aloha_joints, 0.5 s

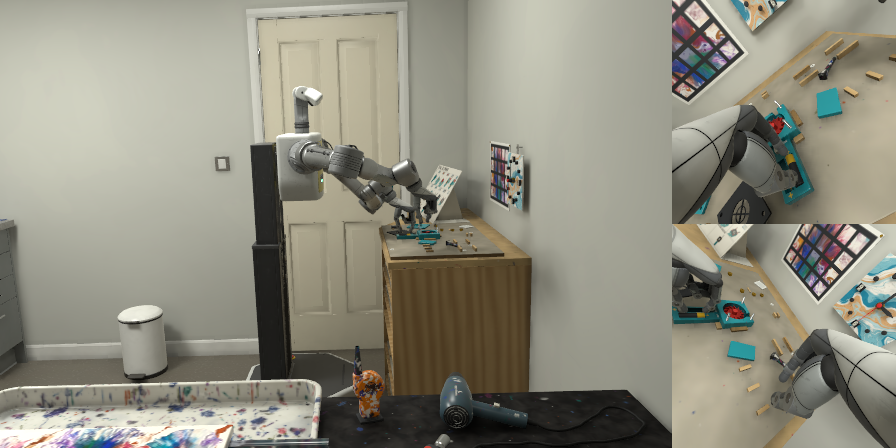R joints 54 81 -70 134 52 -46 43, 548 -248 1023, 0 0 -100, 81 59 0, 7, tips 16 34 134, 17 68 135, 7 47 80, -11 44 71. L joints 41 21 -69 125 9 -110 86, 490 -9 938, 0 0 -100, -100 -2 0, 13, tips 15 -31 134, 16 -74 136, 7 -47 80, -11 -43 71. Torso joints 796. Base. Camera 313 -2492 1437, -5 98 -18, 100 4 -4
[0.720, 0.375, -1.212, 2.190, 0.163, -1.923, 1.497, 0.13, 0.015, -0.031, 0.134, 0.016, -0.074, 0.136, 0.007, -0.047, 0.080, -0.011, -0.043, 0.071, 0.946, 1.416, -1.214, 2.337, 0.915, -0.795, 0.749, 0.07, 0.016, 0.034, 0.134, 0.017, 0.068, 0.135, 0.007, 0.047, 0.080, -0.011, 0.044, 0.071, 0.796, 0.000, 0.000, 0.000]

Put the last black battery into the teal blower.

[0.732, 0.369, -1.193, 2.209, 0.179, -1.953, 1.490, 0.12, 0.015, -0.030, 0.134, 0.016, -0.071, 0.136, 0.007, -0.047, 0.081, -0.010, -0.043, 0.071, 0.946, 1.418, -1.213, 2.339, 0.913, -0.795, 0.750, 0.07, 0.016, 0.034, 0.134, 0.017, 0.068, 0.135, 0.007, 0.047, 0.080, -0.011, 0.044, 0.071, 0.796, 0.000, 0.000, 0.000]
